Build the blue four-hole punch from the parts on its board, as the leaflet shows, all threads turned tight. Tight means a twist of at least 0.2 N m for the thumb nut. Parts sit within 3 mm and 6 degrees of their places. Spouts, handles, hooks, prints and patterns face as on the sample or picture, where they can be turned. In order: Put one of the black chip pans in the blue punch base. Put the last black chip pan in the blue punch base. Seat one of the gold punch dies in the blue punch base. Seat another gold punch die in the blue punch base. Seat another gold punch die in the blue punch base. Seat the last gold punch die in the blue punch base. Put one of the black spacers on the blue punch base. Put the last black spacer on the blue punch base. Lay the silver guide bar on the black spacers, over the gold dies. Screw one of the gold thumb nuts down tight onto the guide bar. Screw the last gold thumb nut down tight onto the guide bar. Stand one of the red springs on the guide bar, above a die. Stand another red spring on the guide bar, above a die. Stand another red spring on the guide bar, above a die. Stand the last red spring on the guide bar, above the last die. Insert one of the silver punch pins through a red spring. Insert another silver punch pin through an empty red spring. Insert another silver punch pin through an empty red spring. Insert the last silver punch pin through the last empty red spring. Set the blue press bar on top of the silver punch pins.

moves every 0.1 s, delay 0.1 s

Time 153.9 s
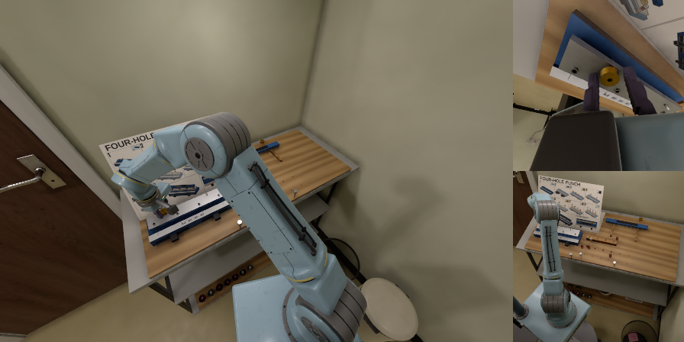C545 R417641337500600500499500600033e483548318 E488545

R507500502500446501500
R506500503500446500500
R506500504500446500500
R505500505500447501500
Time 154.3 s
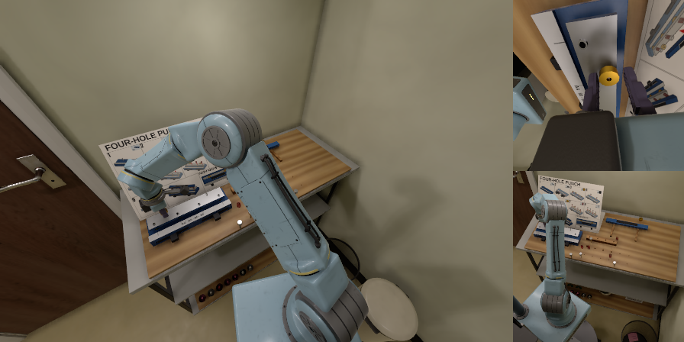C545 R420641338500600500426500567033e488550325 E488545

R503501506500449501500
R502500507500449500500
R501500507500449500500
R500500507500450501500e507511517
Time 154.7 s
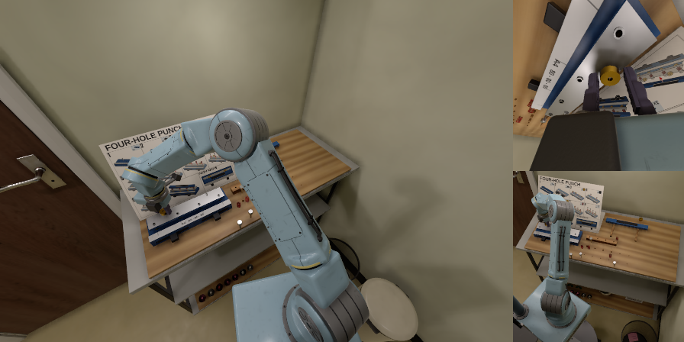C545 R421641341500600500400500505033e491552330 E488545

R498500505500456501500
R497500502500475500500
R497500499500493500467
R498500499500499500500
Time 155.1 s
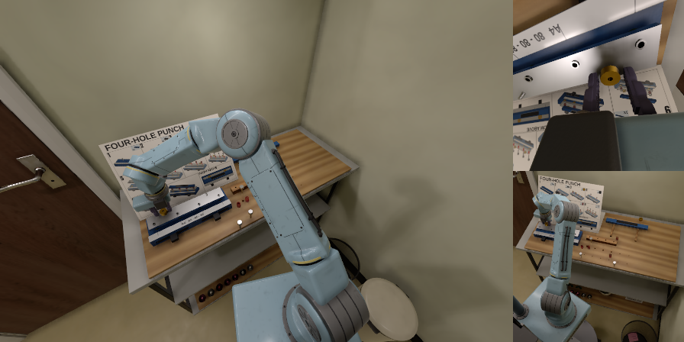C545 R420641342500600500410500456033e493555335 E488545

hold
hold
hold
hold
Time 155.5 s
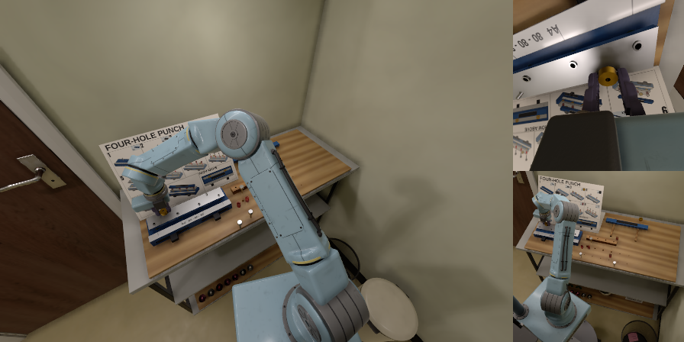C545 R420641342500600500410500456025e492556335 E488545

R501501500500507500500
R501501498500526500500
R501501496500543500500
R500501495500550500500
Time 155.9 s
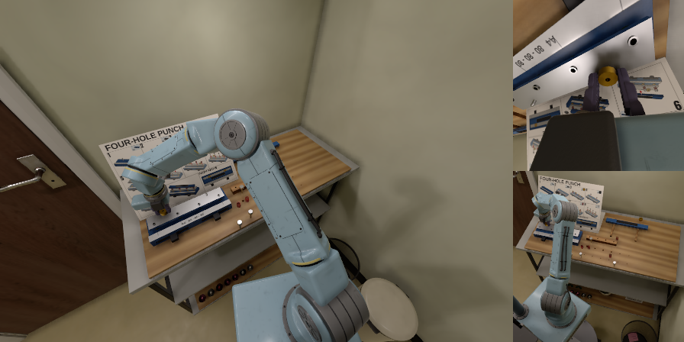C545 R420641341500600500402500480025e492555334 E488545

R499500495500551499500
R498501496500551499500
R497501496500552499500
R496501497500553499500
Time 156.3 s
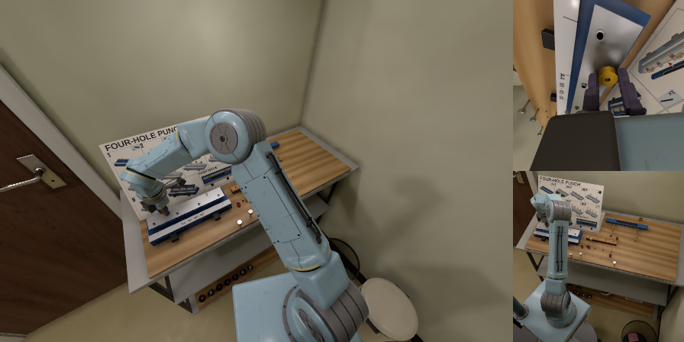C545 R419641339500600500416500554025e489551328 E488545

R495501498500553499500
R495501499499554499500
R494501500499555499500
R494501501500556499500
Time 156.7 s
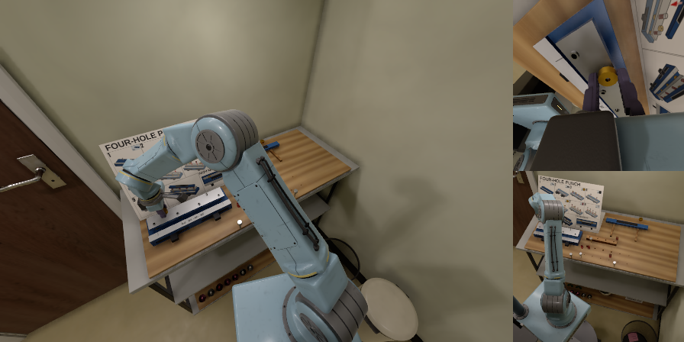C545 R417641338500600500482500598025e485549321 E488545

R494501502500556499500
R495501503500555499500
R495501505500556499500
R496501506500556499500e490502491
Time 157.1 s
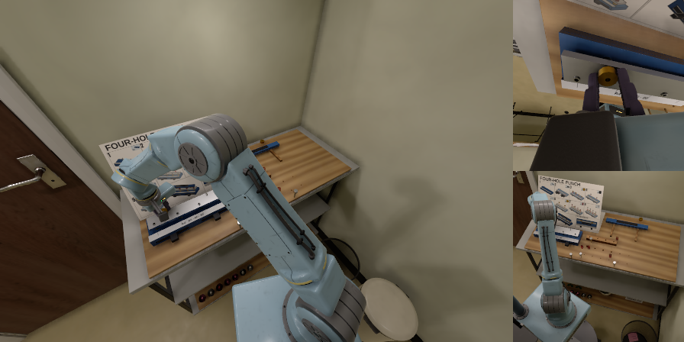C545 R415641338500600500562500579025e480548314 E488545

R497501506500555499500
R498501507500555499500
R500501507500555499500
R501501507500556499500
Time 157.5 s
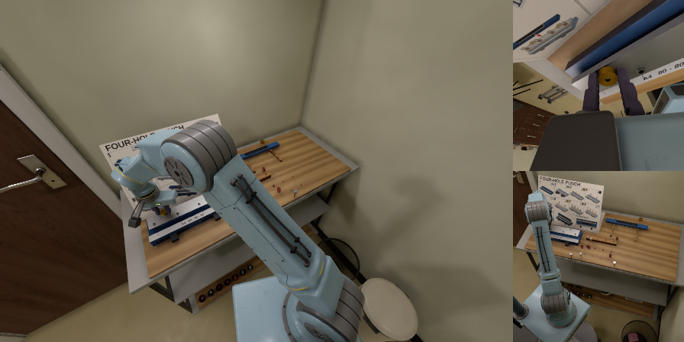C545 R414641341500600500600500495025e475549308 E488545

R502501507500555499500
R503501506500555499500
R505501505500556499500
R505501504500556499500
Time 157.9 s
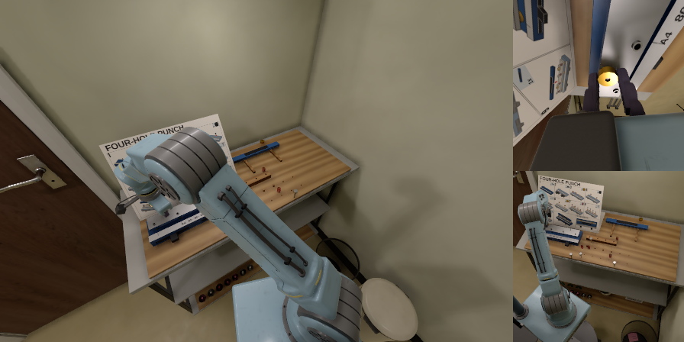C545 R415641343499600500563500422025e471549302 E488545

R506501503500556499500
R506501502500555499500
R506501500500555499500
R505500500500541499500
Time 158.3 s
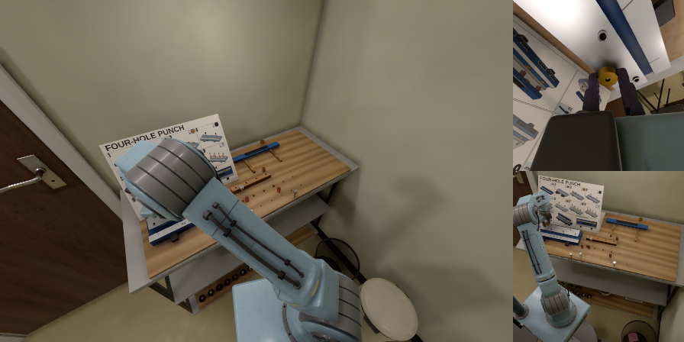C545 R417641344499600500483500401025e468550295 E488545

R502500500500518499500
hold
hold
R501500502500500500510
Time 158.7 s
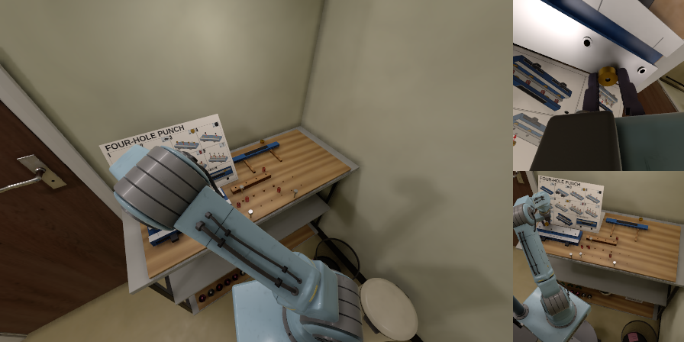C545 R418641344500600500468500405025e467550294 E488545

R501500503500496500508
R498500504500476499500
R494500501500456500500
R493501500499446500500
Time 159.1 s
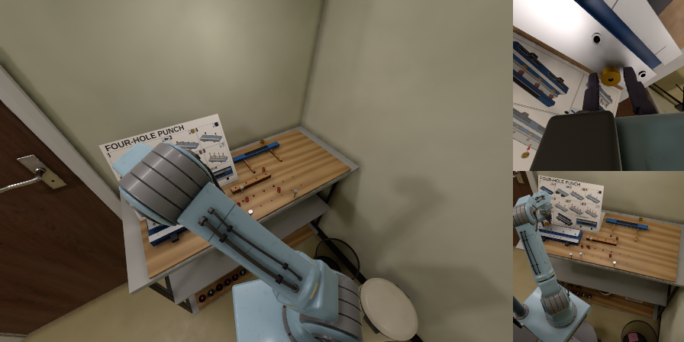C545 R417641345500600500501500400033e468550297 E488545

R493500498499444500500
R493500496500445500500
R494500495500444501500
R496500494500445500500
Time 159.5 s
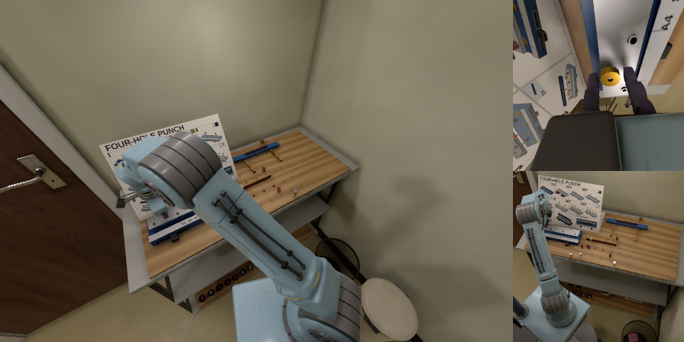C545 R414641344500600500569500427033e470550302 E488545

R497500494500445500500
R498500493499445500500
R500501493499444500500
R501501493500445500500
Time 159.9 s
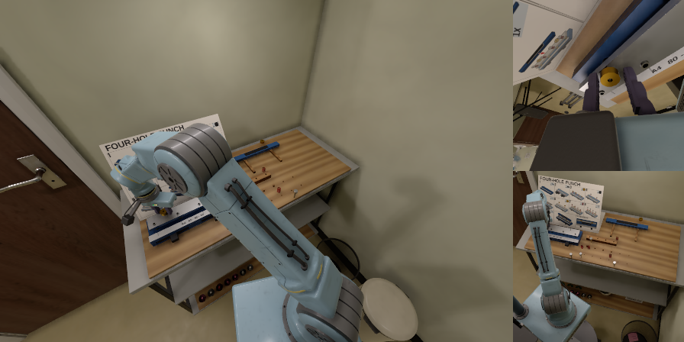C545 R413641341500600500599500513033e475550309 E488545

R503499493500444501500
R504499494500444501500
R505500495500445500500
R506500496500445500500
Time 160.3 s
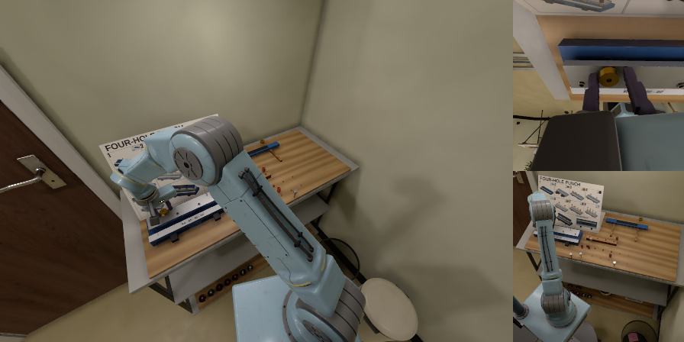C545 R414641338500600500564500577033e478549313 E488545

R508500497500444500500e514501517
R508500499500445501500e514501517
R507500501500445501500e513502516
R507500502500445501500
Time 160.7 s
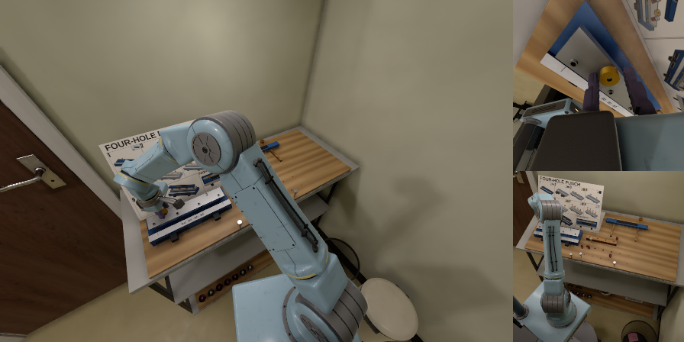C545 R418641337500600500475500597033e485549321 E488545

R506500503500446500500
R505500505500447500500
R504501506500448500500
R504501507500449501500
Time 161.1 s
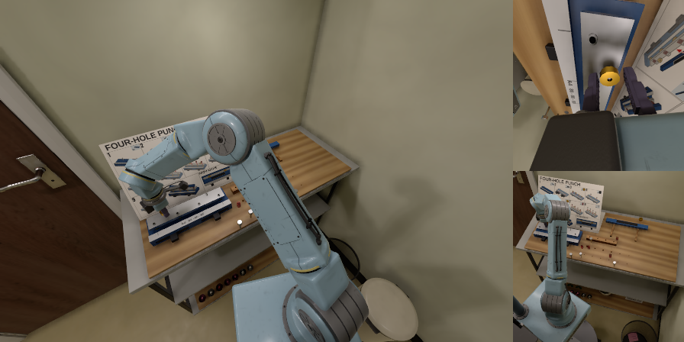C545 R420641339500600500418500557033e489550326 E488545

R502500506500449501500
R501500507500449500500
R499500507500449500500
R498500505500459500500e505511515
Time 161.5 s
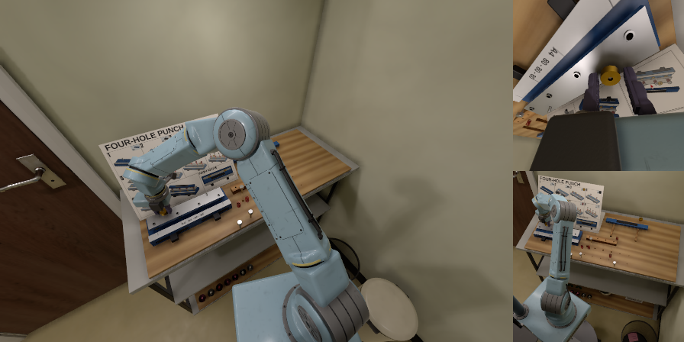C545 R421641342500600500404500473033e493554334 E488545

R497500501500479500500e503508510
R497500499500495500467
R498500499
hold
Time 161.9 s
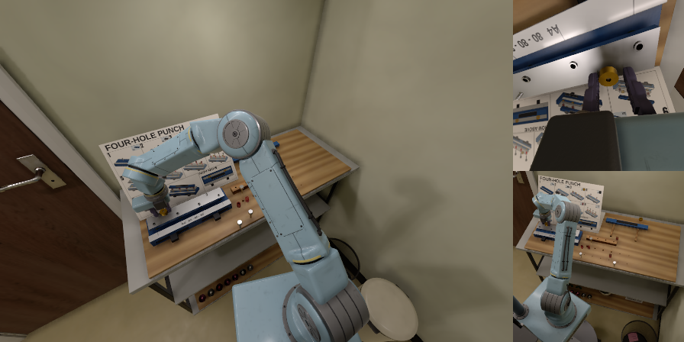C545 R420641342500600500410500456026e493557336 E488545

hold
hold
hold
R501500499500510500500
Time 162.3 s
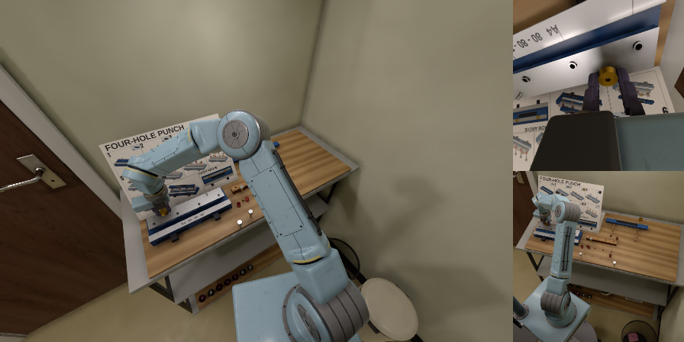C545 R420641342500600500410500456025e493557336 E488545

R501500497500530500500
R501500496500545500500
R500500495500550500500
R499500495500551500500
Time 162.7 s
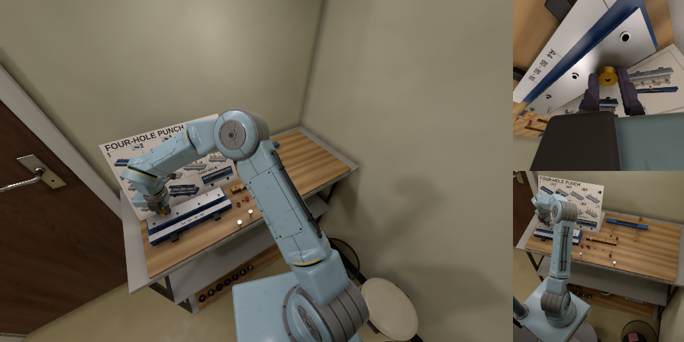C545 R420641341500600500400500503025e492554333 E488545

R498500495500551500500
R497500496499552500500
R496500497499553499500
R495500498500554499500
